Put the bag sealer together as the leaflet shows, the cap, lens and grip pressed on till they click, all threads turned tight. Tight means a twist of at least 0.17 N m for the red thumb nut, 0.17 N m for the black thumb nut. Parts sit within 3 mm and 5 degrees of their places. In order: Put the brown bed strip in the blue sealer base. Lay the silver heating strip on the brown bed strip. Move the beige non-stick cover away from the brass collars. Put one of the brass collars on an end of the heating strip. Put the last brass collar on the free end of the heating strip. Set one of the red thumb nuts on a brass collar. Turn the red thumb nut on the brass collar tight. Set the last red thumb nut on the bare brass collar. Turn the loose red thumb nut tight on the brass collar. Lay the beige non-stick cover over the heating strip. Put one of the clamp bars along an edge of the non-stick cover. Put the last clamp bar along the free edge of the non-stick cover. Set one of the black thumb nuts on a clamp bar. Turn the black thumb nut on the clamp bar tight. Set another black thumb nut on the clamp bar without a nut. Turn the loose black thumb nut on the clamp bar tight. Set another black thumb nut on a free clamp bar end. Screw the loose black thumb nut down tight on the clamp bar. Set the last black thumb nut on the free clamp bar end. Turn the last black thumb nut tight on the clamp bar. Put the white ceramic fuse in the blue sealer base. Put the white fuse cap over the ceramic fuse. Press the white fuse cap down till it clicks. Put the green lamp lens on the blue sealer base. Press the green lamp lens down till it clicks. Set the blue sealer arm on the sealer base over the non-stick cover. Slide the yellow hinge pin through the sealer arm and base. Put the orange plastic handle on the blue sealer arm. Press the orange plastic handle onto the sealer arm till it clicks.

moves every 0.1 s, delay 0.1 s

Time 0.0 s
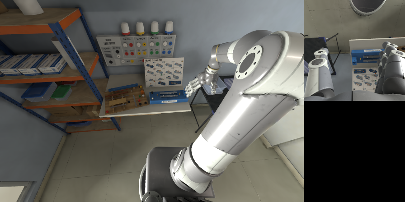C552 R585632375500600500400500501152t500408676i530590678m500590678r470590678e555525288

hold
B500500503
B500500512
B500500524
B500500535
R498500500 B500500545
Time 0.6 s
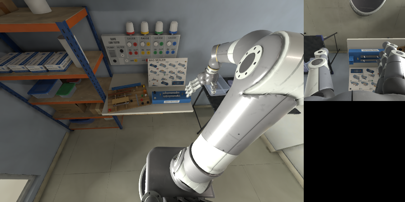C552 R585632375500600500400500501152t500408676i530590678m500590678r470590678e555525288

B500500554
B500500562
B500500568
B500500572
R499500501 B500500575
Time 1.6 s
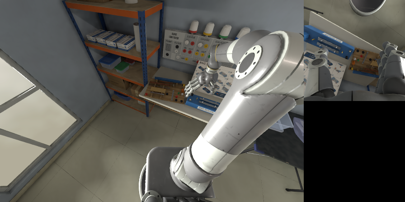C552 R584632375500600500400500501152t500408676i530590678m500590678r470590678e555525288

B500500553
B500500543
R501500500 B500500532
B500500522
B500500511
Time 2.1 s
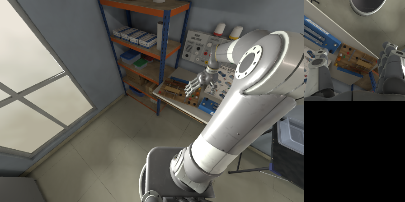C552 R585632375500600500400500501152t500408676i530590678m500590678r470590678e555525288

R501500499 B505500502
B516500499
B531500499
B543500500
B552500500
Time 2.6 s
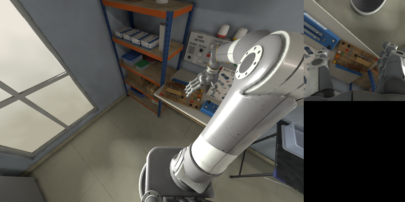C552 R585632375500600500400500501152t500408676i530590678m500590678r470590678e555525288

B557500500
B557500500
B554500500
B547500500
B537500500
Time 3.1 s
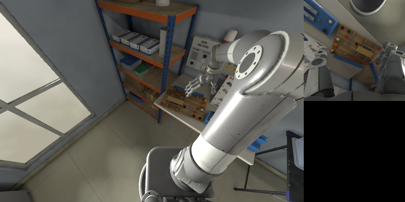C552 R585632375500600500400500501152t500408676i530590678m500590678r470590678e555525288

B523500500
B509500499
B501500494
B499500484
B500500472
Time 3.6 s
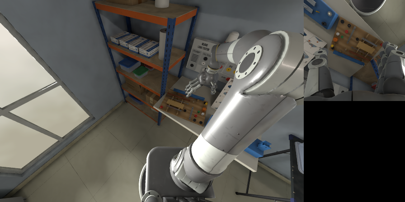C552 R585632375500600500400500501152t500408676i530590678m500590678r470590678e555525289

R502501501 B500500461
B500500452
B500500444
B500500437
R501500500 B500500431
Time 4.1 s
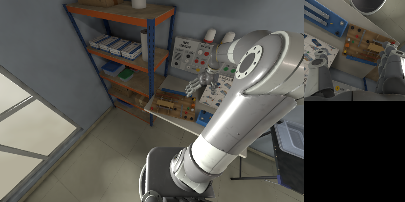C552 R585632375500600500400500501152t500408676i530590678m500590678r470590678e556525288

B500500427
B500500424
B500500424
B500500425
B500500428
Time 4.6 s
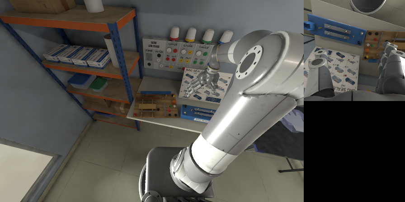C552 R585632375500600500400500501152t500408676i530590678m500590678r470590678e555525288

B500500432
B500500438
R499500500 B500500446
B500500455
B500500465
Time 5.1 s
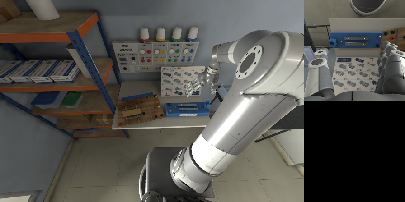C552 R585632375500600500400500501152t500408676i530590678m500590678r470590678e555525288

R499500500 B500500475
B500500487
R498500501
hold
hold
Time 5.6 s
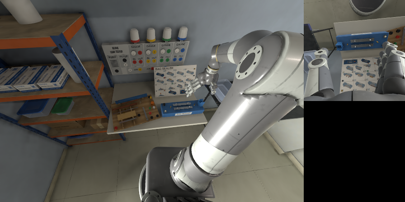C552 R585632375500600500400500501152t500408676i530590678m500590678r470590678e555525288

hold
hold
Ri500505498r500505498
Ri500516492r500516492
Ri500522488r500522488
Ri500523486r500523486
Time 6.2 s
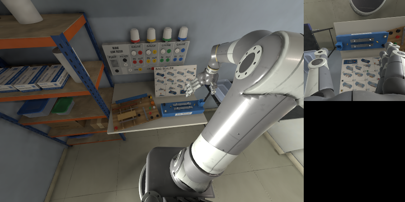C552 R585632375500600500400500501152t500408676i530604672m500590678r470604672e555525288

Ri500516489r500516489
Ri500513490r500513490
hold
hold
R498498500t500503500i500502498m500497500r500502498
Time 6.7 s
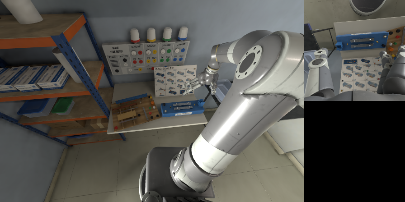C552 R585632375500600500400500501152t500407676i530623658m500590678r470623658e555525288

R495496500500501500500t500512500m500489500
R487497501499503500500m500489500
R477500501498505500500t500510499m500489499
R465505502498507500500t500508499m500490499
R457510503498508500500t500507500m500489500
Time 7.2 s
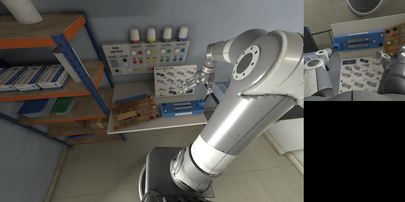C552 R574632375500600498400500509129t500421676i530624657m500574678r470624657e553525288

R452514503497509501500t500507500m500488500
R450516503496510501500t500507500m500488500
R449516503497510501500t500507500m500488500
R449516503497510501500t500508500m500488500
R449516503497510501500t500508500m500488500
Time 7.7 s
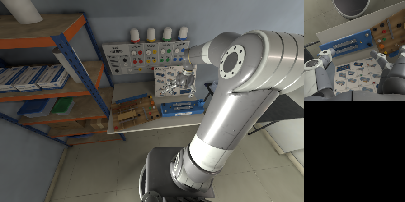C552 R547640377498600492404501528102t500431676i530624657m500556678r470624657e549526295

R450516504497510502500t500509500m500488500
R450516503498510502500t500509500m500488500
R449516503498510502500t500510500m500488500
R449516503498510502500t500510500m500488500
R450516503498510502500t500510500m500488500
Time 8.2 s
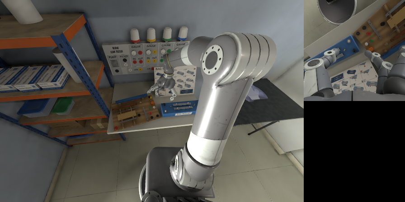C552 R518650378494599487411501546071t500444676i530624657m500538678r470624657e543531305

R450516503497510503500t500510500m500488500
R450516503498510503500t500511500m500494500
R450517503498510502500t500512500m500495500
R449516503498510503500t500512500m500496500
R450516503498510503500t500513499
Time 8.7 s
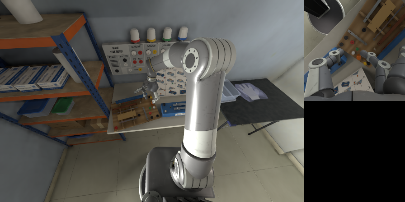C552 R489659380488598483422501563044t500459676i530624657m500527678r470624657e535538317

R451516503498510503500t500513499
R450516503499510503500t500504499i500500501m500493498r500500501
R450516503499510503500t500514496i500496504m500476491r500496504
R450516503499510503500t500505500i500501500m500501500r500501500
R450516503499510503500t500511497i500497503m500490496r500497503
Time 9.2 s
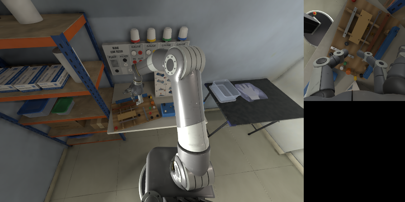C552 R461668381480596482436501577014t500474674i530623658m500511674r470623658e523547326

R450516504499510504500t500499502i500501499m500513505r500501499
R450515503499510504500i500501499m500509503r500501499
R451516503499510504500
R451517503499510504500i500503497r500503497
R452519504500510504500
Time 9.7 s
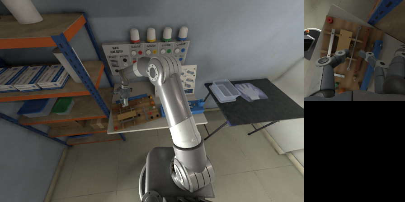C552 R432678382472595483452501588026t500474676i530623659m500524678r470623659e509559332

R455521504500510503500
R462523503500510503500i500503497
R469522503500508503500
R480517502500506503500
R488511501501504502500
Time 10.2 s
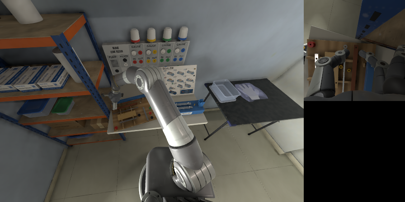C552 R413689383466593487467501594027t500474676i530622659m500524678r470622659e497572335

R495505501
hold
hold
hold
hold
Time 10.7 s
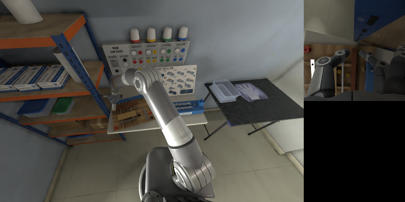C552 R411691383465593488468500595027t500474676i530622659m500524678r470622659e496573335

hold
hold
R501499501
hold
R501500500
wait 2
R500503500
R500507500
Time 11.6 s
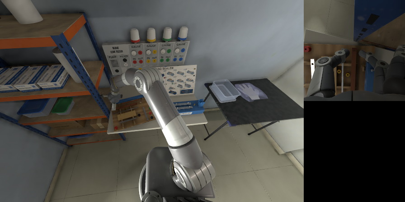C552 R411691384465593488468500595027t500474676i530622659m500524678r470622659e496573335

R500512501
R500515501500499501500
R500516500
R501514501
R500509500
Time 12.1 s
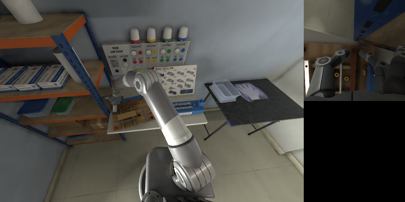C552 R411698384464593488467500595027t500474676i530622659m500524678r470622659e496578338

R500505500
hold
hold
Rt500505500i500502498m500496500r500502498
Rm500495500
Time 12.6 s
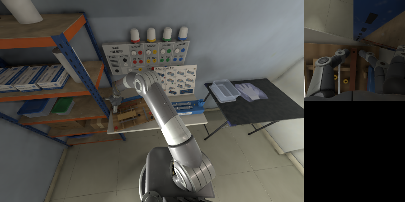C552 R411700384464593488468500595026t500474676i530622659m500523678r470622659e496579338

Rt500505500m500495500
Rt500505500i500503497m500495500r500503497
Rt500504499m500495499
Rt500515494i500501499m500478491r500501499
Rt500525488i500497502m500463480r500497502
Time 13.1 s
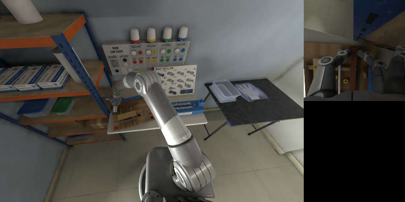C552 R411700384464593488468500595013t500480676i530620661m500517678r470621661e496579338

Rt500527486i500494505m500461477r500494505
Rt500525488i500493505m500463479r500493505
Rt500523489i500495504m500464480r500495504
Rt500523490i500496503m500465481r500496503
Ri500494504r500494504
Rt500522490i500497502r500497502
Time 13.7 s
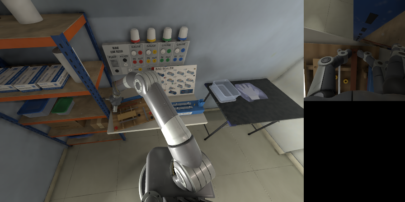C552 R411700384464593488468500595011t500482675i530610669m500516677r470611669e496579338

hold
Ri500499501m500466482r500499501
hold
R500496500t500521491i500499500m500467483
R501492500i500501499r500500499
R503485499
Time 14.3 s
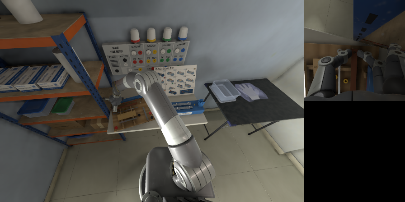C552 R411699384464593488468500595011t500482675i530604673m500516677r470607671e496577338

R507479499r500500499
R514472500500501500500r500494503
R522470499r500492505
R531473499500502499500m500468483r500492504
R540478500500502499500
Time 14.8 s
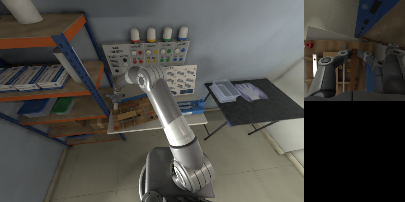C552 R419686384464593489469499595011t500482675i530603673m500516677r470601674e504564334

R546485500500502499500
R550491499500502499500r500497501
R551496499500502499500
R552498499500503499500
R552498499
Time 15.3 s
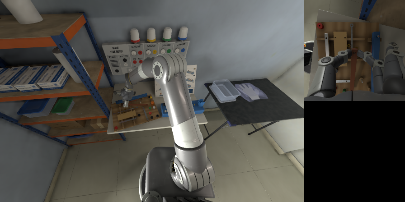C552 R446680384464593492474498596011t500482675i530603673m500516677r470595676e521552330

R552498499500502499500
R552498500501503498500
R553498499
R552498499500502499500
R553499500500503499500
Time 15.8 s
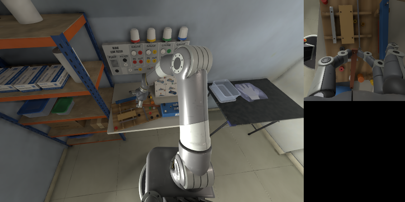C552 R475678383465594495478497597011t500482675i530603673m500516677r470595676e536544325

R558501501500503498500
R555499499500502499500t500494503i500523482m500510505r500530481
R551498499500502499500
R540498499500502499500
R519499500
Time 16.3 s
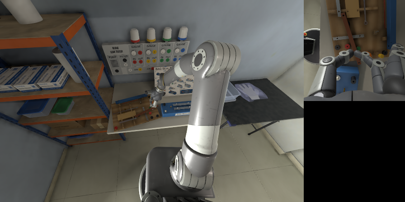C552 R504678383466594498483496598005t500484675i530619662m500513677r470621660e549540320

R503500500i500505496
Ri500504496
Ri500502498
hold
Rt500498501m500502501
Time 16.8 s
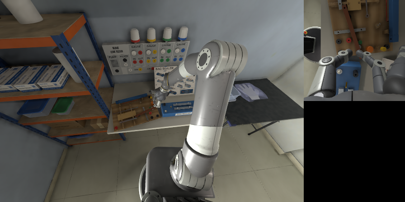C552 R507678383467594498483496599009t500483676i530625657m500515678r470624657e549540320

Rt500485506m500515505
Rt500462508m500541507
Rt500441503m500561502
Rt500438495m500559495
Rm500538493
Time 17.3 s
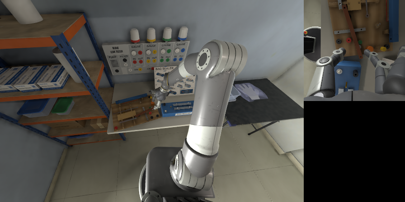C552 R507678383467594498483497599099t500441684i530625657m500563685r470624657e549540320

hold
hold
hold
Rt500504499m500495499
R499501499500499499500t500511499m500489499
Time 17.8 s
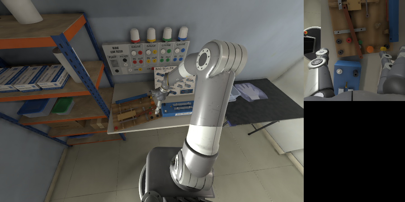C552 R507678383467594498483497599152t500409677i530625657m500590679r470624657e549540320

R497502499500498498500m500489499
R495503500501498498500t500510499m500489499
R495504500501497498500t500508500m500488500
R495504499501497497500t500507500m500487500
R494504499501497497500t500506500m500487501
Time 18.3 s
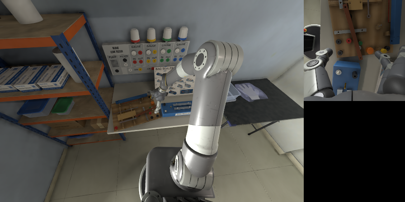C552 R505679383470595497479496598123t500424676i530625657m500571678r470625657e546541321

R493503498500497497500t500506499m500487500
R494504499500497497500t500507499m500488500
R494504499501496497500t500508500m500488500
R494504499501496497500t500509500m500488497
R494504498501497497500t500510500m500488492
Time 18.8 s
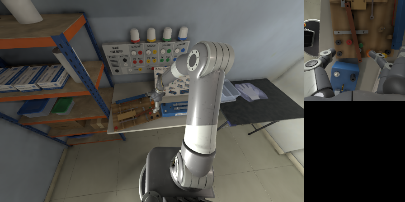C552 R501682382476597497472496596095t500433676i530625657m500552678r470625657e541542322

R494504498501497497500t500510500m500488487
R494504499501497497500t500510500m500488485
R494504499501497497500t500510500m500489490
R494504499501496496500t500510498m500490495
R494504499501496497500t500512491m500496499
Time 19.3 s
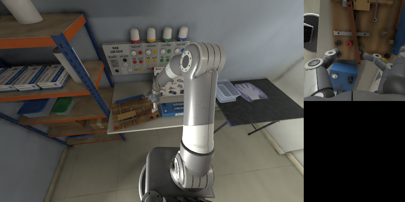C552 R498684381482598497466497594061t500447676i530625657m500532661r470625657e536542323

R495504499501497497500t500512487m500495500
R495504499502497497500t500512485m500497500
R494504499502497497500t500511489
R493504498501497497500t500509494
R494504499501497497500t500507498
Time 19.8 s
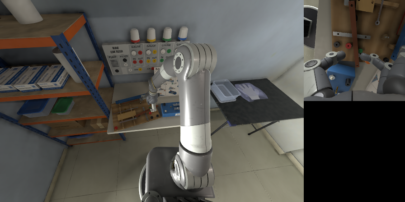C552 R495686381488599498460496592036t500466658i530625657m500526660r470625657e530543323

R495504499501497497500t500498503m500499499
R494503499502496497500t500501501i500496503m500490496r500498501
R494504499502496497500t500503500i500499500m500500499r500500499
R494504498501497497500i500501499m500502501r500501499
R494504499501497497500
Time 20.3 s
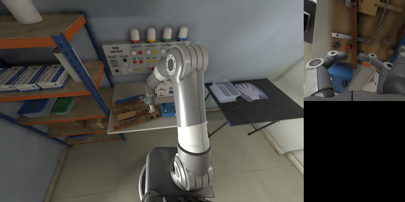C552 R492689380493600500454497589028t500470658i530623658m500522658r470623658e525544323

R494504499502497497500
R495504498502497498500
R496503499501497498500
R497502500
R498501500501499499500
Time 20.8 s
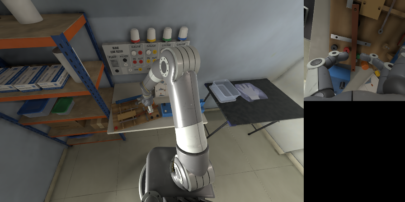C552 R489691380498600502449497586030t500472658i530625656m500525660r470625657e520545323

R499500499
hold
hold
hold
R500503500
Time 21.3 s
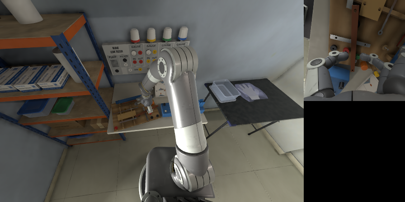C552 R489691380498600503448496585030t500472658i530625656m500525660r470625657e520545323

R501508500
R501513501
R501517501
R501517501
R501515500
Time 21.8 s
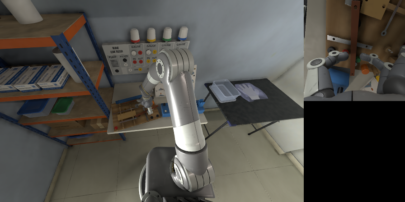C552 R489698380498600503448497585030t500472658i530625656m500525660r470625657e518549327

R500509500
R500505500
hold
hold
Rt500504500m500496500
Rm500495500
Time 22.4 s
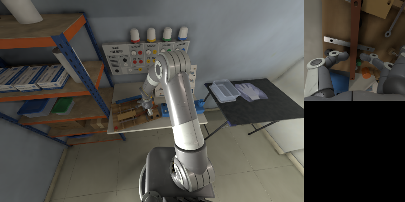C552 R489701380498600503448496585029t500472658i530625656m500525660r470625657e518551328

Rt500504500m500495500
Rt500504500m500495500
Rm500495500
Rt500503500m500495500
Rt500504499m500495500
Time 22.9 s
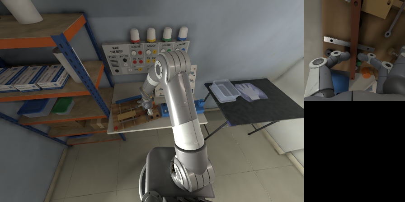C552 R489701380498600503448496585017t500477658i530625656m500517660r470625657e518551328

Rt500504499m500495500
Rt500501499i500499501m500497499
Rt500502498i500496504m500495497r500496503
Rt500503498i500494505m500494497r500495504
Ri500494505r500494505
